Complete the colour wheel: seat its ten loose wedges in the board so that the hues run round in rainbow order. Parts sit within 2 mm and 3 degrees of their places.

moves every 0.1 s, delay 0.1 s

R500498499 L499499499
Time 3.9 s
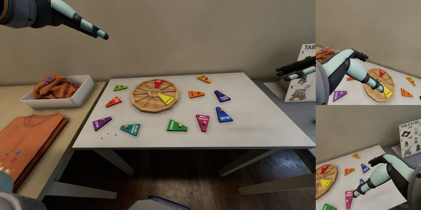C548 R581545310429564531558528576081t513490603i518589604m503590605e626540215 L461514320566561544558495419081t513510603i518411604m503411605e382525279 E515532

R499496498 L499496498
R499491497e499493500 L499491497e499490495
R499484497501500500500e498485498 L499485497501500500500e497482491
R499479497e497480498 L499479496e497476490
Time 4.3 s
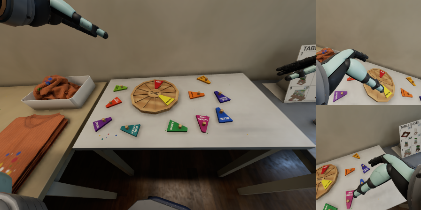C547 R581544311429564531558528576081t513490603i518589604m503590605e626540216 L461514320566561544558495419081t513510603i518411604m503411605e382525278 E515532

R499476497e496477499 L499476496e498474491
R500473498e496476501 L499473498e500474494
R500473500e496476501 L500473500e501474495
R500477500e496478500 L500477500e500476495
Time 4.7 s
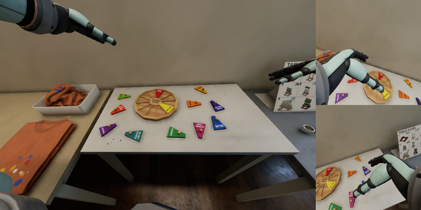C544 R583545317429564531558527577081t513490603i518589604m503590605e627543221 L463516327566561544558496419081t513510603i518411604m503411605e383526282 E515532

R500480499e497480499 L500479499e499478494
R500482499e497482499 L499482499e499481495
R499482499e497483500 L499481499e500482497
R499480499e497481500 L500480499e500480496
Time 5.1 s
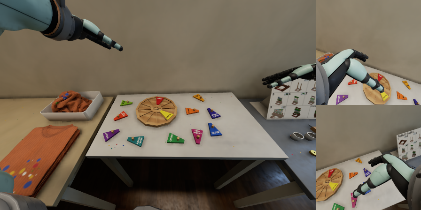C542 R585548322429564531559527576081t513490603i518589604m503590605e627544226 L465518332566561543558496418081t513510603i518411604m503411605e385527285 E515532

R500483499e497483500 L500483499e500482497
R500482499e497482500 L500482499e500482497
R500481500e497481500 L499481500e500481497
R500481500e497481500 L499481499e500481497
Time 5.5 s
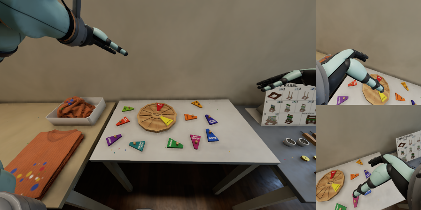C539 R586550327430564531559527576081t513490603i518589604m503590605e627545230 L466519337566561543558496418081t513510603i518411604m503411605e386527288 E515532

R499480499e497480500 L500480499e500480497
R499481499e497481500 L500481500e500480497
R500481500e497480500 L500481500e500480497
R500481500e497480500 L500482500e500480497
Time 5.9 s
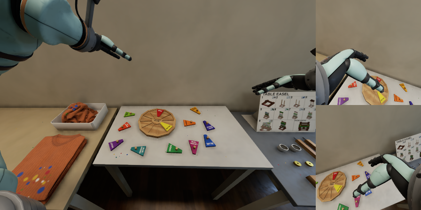C537 R588552332430564532559527576081t513490603i518589604m503590605e627546234 L468521342566561543557496418081t513510603i518411604m503411605e387529291 E515532

R500481499e497480500 L500481500e500480497
R500482499e497481500 L499481500e501481498
R500485500e498482500 L500484499e500482498
R500490500e498485500 L500490500e499485498
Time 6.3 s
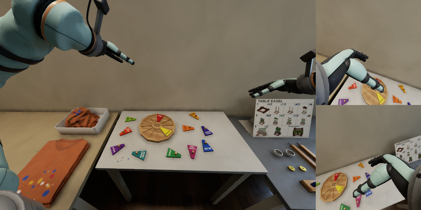C536 R589554336430564532559527576081t513490603i518589604m503590605e627547237 L469523346566561543557495418081t513510603i518411604m503411605e388529293 E515532

Re499492500 L499496500499500500500e499493499
Le501498500
R499499499499500500500
L500497499
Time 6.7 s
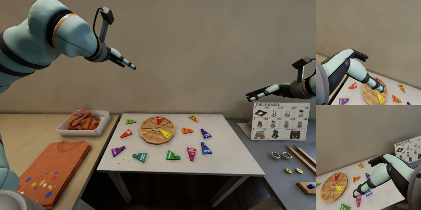C535 R589556337430564531559528576081t513490603i518589604m503590605e627547238 L469526348566562543557495418081t513510603i518411604m503411605e388529294 E515532

R500497499
hold
B501500504
B503501512
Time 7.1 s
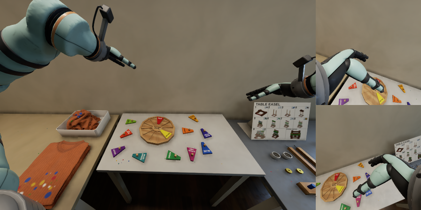C535 R589556337430564531559528576081t513490603i518589604m503590605e627547237 L469526348566561543557495418081t513510603i518411604m503411605e388529293 E515532

B505501522
B507501531
B509502539
B511503547
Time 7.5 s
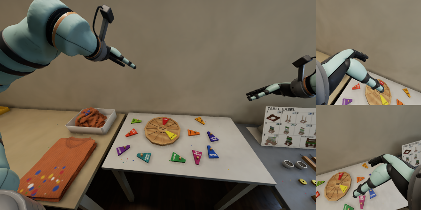C535 R589556337430564531559528576081t513490603i518589604m503590605e627547236 L469526348566561543557495418081t513510603i518411604m503411605e389529295 E515532

B512503554
B513503561
B515504567
B516504571
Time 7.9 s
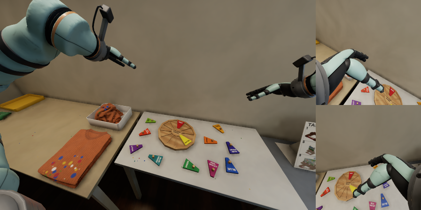C535 R589556337430564531559528576081t513490603i518589604m503590605e627547234 L469526348566561543557495418081t513510603i518411604m503411605e390529295 E515532

B517504575
B518505578
B518505579
B518505580
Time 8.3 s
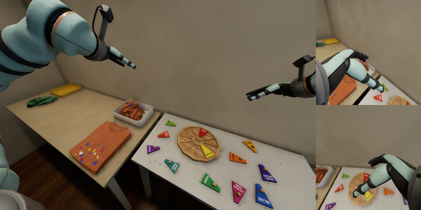C535 R589556337429564531559528576081t513490603i518589604m503590605e627547233 L469526348566561543557495418081t513510603i518411604m503411605e390529296 E515532

B517505579
B517504578
B517504575
B516504571
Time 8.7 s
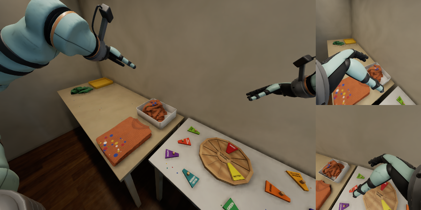C535 R589556337430564531559528576081t513490603i518589604m503590605e627546233 L469526348566561543557495418081t513510603i518411604m503411605e390529295 E515532

B515504566
B514503560
B512503553
B510503546
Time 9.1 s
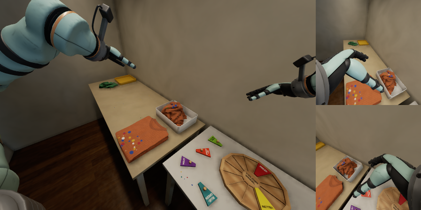C535 R589556337430564531559528576081t513490603i518589604m503590605e627546234 L469526348566561543557495418081t513510603i518411604m503411605e390529294 E515532

B508502538
B507501529
B505501520
B502501511
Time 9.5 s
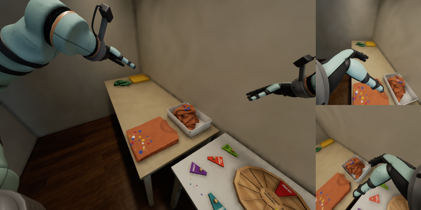C535 R589556337430564531559528576081t513490603i518589604m503590605e627546236 L469526348566561543557495418081t513510603i518411604m503411605e389529294 E515532

hold
hold
hold
hold
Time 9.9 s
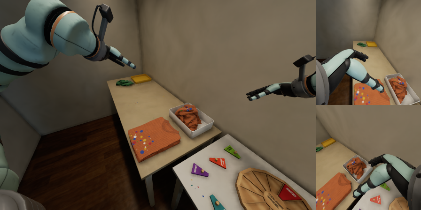C535 R589556337430564531559528576081t513490603i518589604m503590605e627546238 L469526348566561543557495418081t513510603i518411604m503411605e388529293 E515532

hold
R499499500
hold
hold
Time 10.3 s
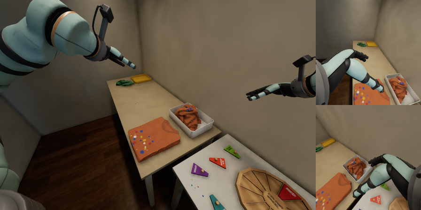C535 R589556337430564531559528576081t513490603i518589604m503590605e627546238 L469526348566561543557495418081t513510603i518411604m503411605e388529293 E515532

hold
E494501
E475506
E446514
E413522
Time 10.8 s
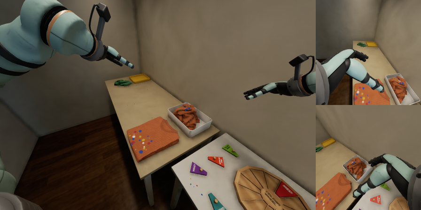C536 R586556340429564529556528578081t513490603i518589604m503590605e626546242 L465525347565561545560495420081t513510603i518411604m503411605e386529290 E514533

E384530
E364535
E354537
E355537
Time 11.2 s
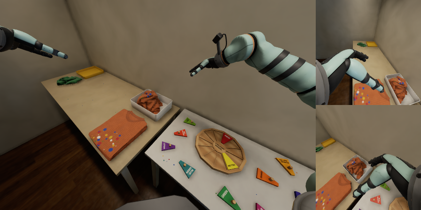C542 R527553368423564495517528594081t513490603i518589604m503590605e606543297 L416523322539561568589495454081t513510603i518411604m503411605e369526237 E488539

E368533
E392527
E424519
hold
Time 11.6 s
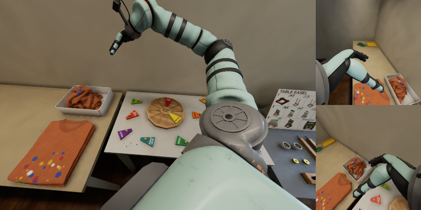C550 R442550362439564453462528588081t513490603i518589604m503590605e547540347 L375520262494561579599495511081t513510603i518411604m503411605e384523165 E454548

hold
hold
hold
hold
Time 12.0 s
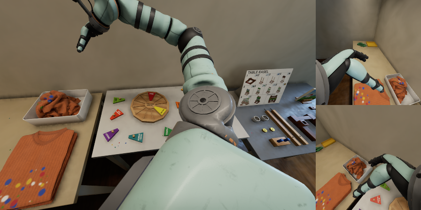C552 R423549353446564445449528582081t513490603i518589604m503590605e529540354 L371519245483561577597495525081t513510603i518411604m503411605e394522150 E446550

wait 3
Ri499500500m500489500
Ri497500500m500467492
Ri496500500m501452473
Ri496500500m502461461
Rm502480466
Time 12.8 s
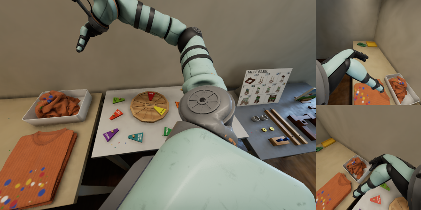C552 R423549353446564445449528582071t513490603i515589604m504557597e529540354 L371519245483561577597495525081t513510603i518411604m503411605e394522150 E446550

hold
hold
hold
R506502500t500504501i500495501
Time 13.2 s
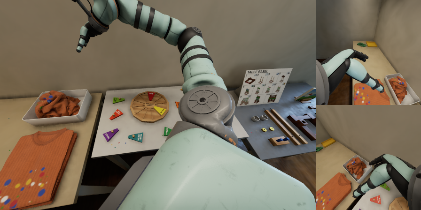C552 R423549353446564445449528582060t513490603i513588604m505537563e529540354 L371519245483561577597495525081t513510603i518411604m503411605e394522150 E446550

R514508501501501500500t500510501i500490501
R526515503502503501500t500512501i500488501
R537522504502504501500t500513500
R544527505502504501500t500511500i500492499
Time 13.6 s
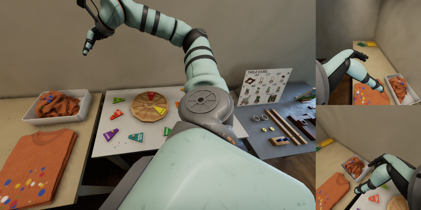C552 R429553354445564447451526583046t513498605i513577606m505537563e537540353 L371519245483561577597495525081t513510603i518411604m503411605e394522150 E446550

R548529506502504501500t500512500i500491499
R548530506503504501500t500512500i500490500
R547531506503505500500t500502500i500499500
R547531505502505500500t500505500i500495500m500500498
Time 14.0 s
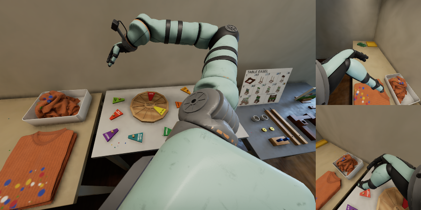C552 R448567357440565454456522587027t513512605i513567605m505537563e559534345 L371519245483561577597495525081t513510603i518411604m503411605e393522150 E446550

R547530505502504500500t500501500m499500500
R544528505503504500500t500503500
R540525505503504501500t500503500i500497500
R534521504502503501500t500506499i500494499m500500498
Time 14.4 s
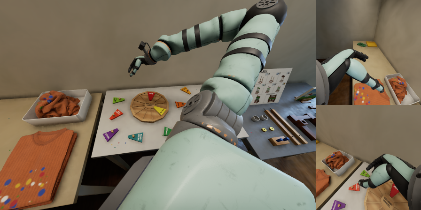C552 R469581360436566461463519591022t513515605i513562605m505536562e568517333 L371519245483561577597495525081t513510603i518411604m503411605e393522150 E446550

R527517503502502500500t500501500i500498500m501500500e496486492
R523514503502502499500i500501500e491485495
R521512502501502500500m500500501e494490497
R522513502501502500500
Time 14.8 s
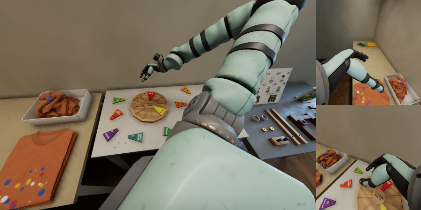C552 R481589362434567465467516593017t513518604i513560605m505536562e566510328 L371519245483561577597495525081t513510603i518411604m503411605e393522150 E446550

R524515502502503500500
R529517503502503500500
R534521504502503500500
R540526505502504500500
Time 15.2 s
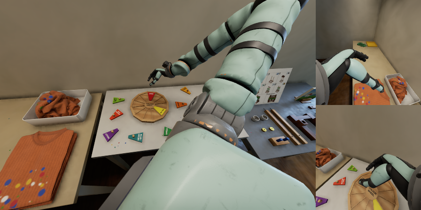C552 R492597364433567469470513595019t513517605i513561605m505536562e566509328 L371519245483561577597495525081t513510603i518411604m503411605e394522150 E446550

R545529506503505500500
R547530506503505500500
R547530505503505500500
R547531505503505500500
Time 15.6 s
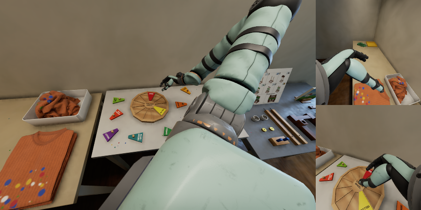C552 R511610367430568477477509597019t513517605i513561605m505536562e568514331 L371519245483561577597495525081t513510603i518411604m503411605e393522150 E446550

R547531506503505500500
R547530506503506500500
R548530506503506499500
R547531505503505499500
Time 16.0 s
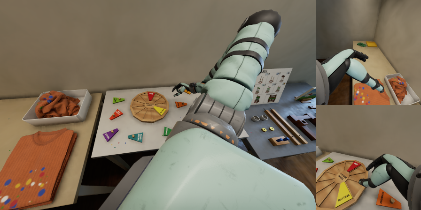C552 R532624370428568485484505599019t513517605i513561605m505536562e570525335 L371519245483561577597495525081t513510603i518411604m503411605e393522150 E446550

R545532505503505500500
R538534505503505500500
R530535504502504499500
R518528502
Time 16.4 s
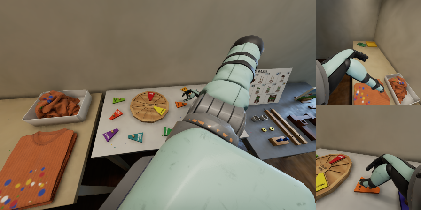C552 R551639373428569493491501600019t513517605i513561605m505536562e574541338 L371519245483561577597495525081t513510603i518411604m503411605e393522150 E446550

R508518501501502499500
R502508500
R500501499
hold
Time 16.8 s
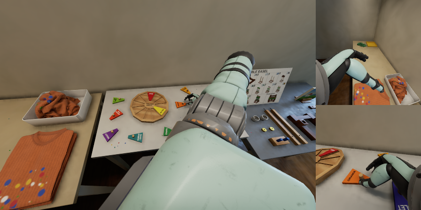C552 R556648373428569495493500600019t513517605i513561605m505536562e575551337 L371519245483561577597495525081t513510603i518411604m503411605e393522150 E446550

hold
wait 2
R500497499
R500496499
hold
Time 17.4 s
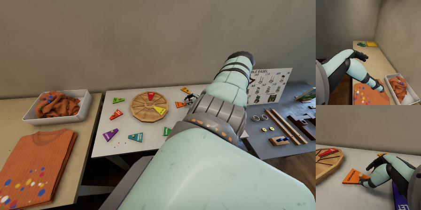C552 R556648373428570495494500600019t513517605i513561605m505536562e575551337 L371519245483561577597495525081t513510603i518411604m503411605e393522150 E446550

hold
hold
R495504499t500506500i500496500
R491509500
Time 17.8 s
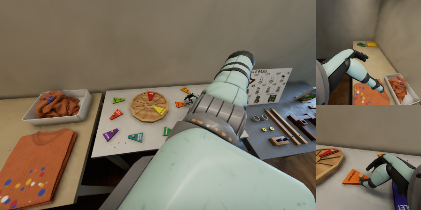C552 R556648374428570495494500600019t513517605i513561605m505536562e575551338 L371519245483561577597495525081t513510603i518411604m503411605e393522150 E446550

R491510500t500506500i500496500
R493507499t500505500i500496500
R497503499t500504500i500496500
Rt500505500i500495500
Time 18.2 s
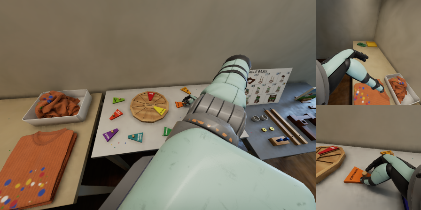C552 R553653374428570495493500600009t513524605i513556605m505536562e575555338 L371519245483561577597495525081t513510603i518411604m503411605e393522150 E446550

R500498499t500505500i500495500
Rt500505500i500495500
Rt500505500i500495500
Rt500504499i500496499
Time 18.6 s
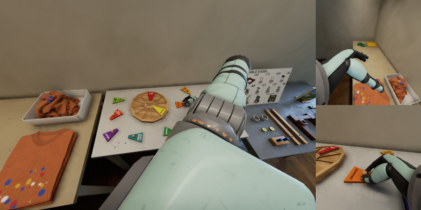C552 R553653374428570495494500600003t513529605i513552606m505536562e575555338 L371519245483561577597495525081t513510603i518411604m503411605e393522150 E446550

Rt500506497i501494497m500500498
R500497499m500500497
R500486499t500509498i501491498
R500474499i501492499m500500497
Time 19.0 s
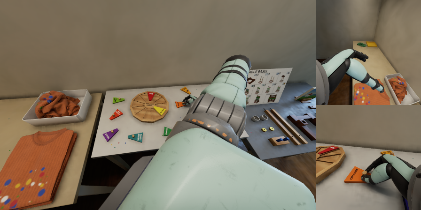C552 R553652374428570495494500600002t513529604i513551605m505536560e575555338 L371519245483561577597495525081t513510603i518411604m503411605e393522150 E446550

R497466498500504501500t501509498
R495465498501509501500m500500497
R491476497501515501500
R487489497500521502500
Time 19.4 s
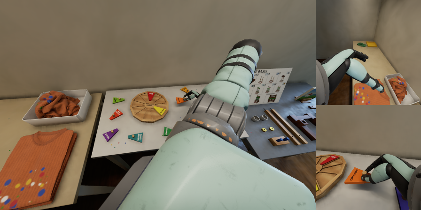C552 R551639374428569503504499600002t513530605i513552606m505536557e574542338 L371519245483561577597495525081t513510603i518411604m503411605e393522150 E446550

R484497497500525502500i501491497m500501498 L500499499
R483499497500527501500
R483499497500528501500
R483499497501529502500
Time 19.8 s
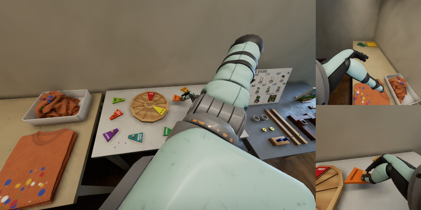C552 R544638374433568530541500591002t513529605i513551606m505537555e573538338 L371519245483561577597495525081t513510603i518411604m503411605e393522150 E446550

R483499497501529501500
R482499497501529501500
R482499498501528501500
R482499498501528501500e488526509
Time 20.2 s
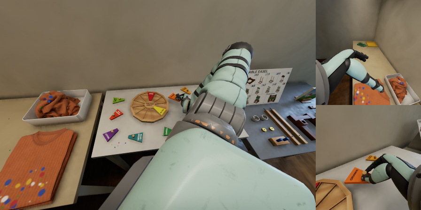C552 R537638374451566557576500565002t513529605i513551606m505538555e571545340 L371519245483561577597495525081t513510603i518411604m503411605e393522150 E446550

R482499498501529500500e483528511
R482499498501529500500e482532509
R481499499501529500500e479533508
R481500499501529500500
